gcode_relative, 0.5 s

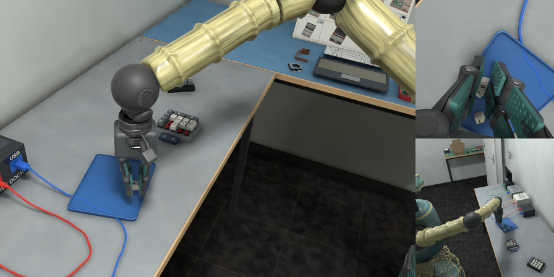R 737 77 55, 0 1 -100, 76 65 0, 13. Camera 339 600 670, 34 -73 -60, -87 -48 10

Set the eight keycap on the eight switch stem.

G91 G1 X36.8 Y-109.7 Z19.8 A-0.4 B0.0 C-14.0 S9.8
